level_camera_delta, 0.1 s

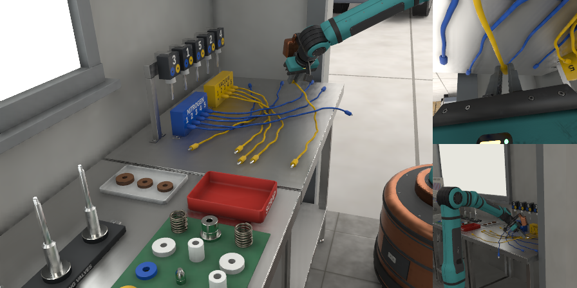R 262 482 1512, -19 77 61, -95 0 -30, 13. Camera 1349, -2 44 90, 100 6 0

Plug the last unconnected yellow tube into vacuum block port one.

R452500479500476501487
